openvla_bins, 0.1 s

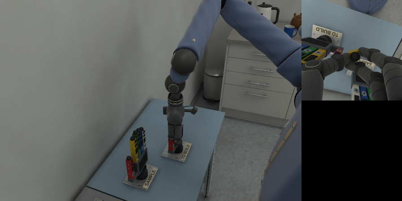R 108 156 1092, 7 83 55, -18 55 -81, 0, tips 0 -13 174, 15 22 178, -15 -5 171. Base. Camera 941, -4 -83 -55

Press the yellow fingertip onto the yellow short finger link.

127 108 127 124 107 111 0 128 128 128 128 128 127 128 129 129 128 128 128
